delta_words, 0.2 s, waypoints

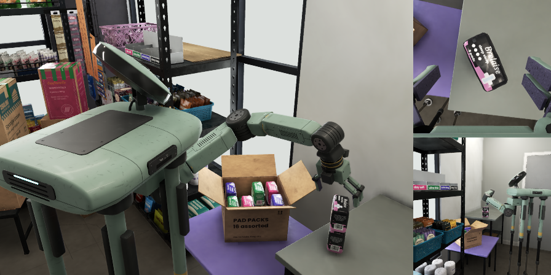R 412 621 933, 32 93 19, 69 -8 -72, 119. Base. Camera 1641, -1 40 92, 100 2 0

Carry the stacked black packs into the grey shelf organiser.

R left 5 down 2 away 3 tipaway 1 cw 9 tipright 3 B500500500
